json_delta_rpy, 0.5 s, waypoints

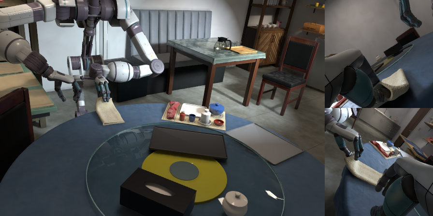R 629 -306 150, 3 14 -99, 20 97 15, 36, tips 21 30 153, 30 86 154, 6 86 154. L 531 -75 63, 60 1 -80, -80 -2 -60, 0, tips 19 -45 154, 25 -66 155, 6 -63 154. Base. Camera 2048 -608 794, -76 48 -43, 49 86 9

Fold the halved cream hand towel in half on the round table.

{"right": {"position": {"x": 0.1, "y": 0.0, "z": 0.2}, "thumb": {"thumb_x": 0.1, "thumb_y": -0.3, "thumb_z": 0.0}, "index": {"index_x": 0.0, "index_y": 0.1, "index_z": 0.0}, "middle": {"middle_x": 0.0, "middle_y": 0.2, "middle_z": 0.0}}, "left": {"position": {"x": 18.1, "y": -1.2, "z": 17.4}, "rotation": {"roll": -0.2, "pitch": 7.3, "yaw": -0.9}, "thumb": {"thumb_x": 5.1, "thumb_y": -29.5, "thumb_z": -11.1}, "index": {"index_x": 3.3, "index_y": 20.0, "index_z": -8.4}, "middle": {"middle_x": 0.6, "middle_y": 8.4, "middle_z": -4.4}}, "base": {"forward": 0.1, "left": 0.2, "turn_left": 0.0}}
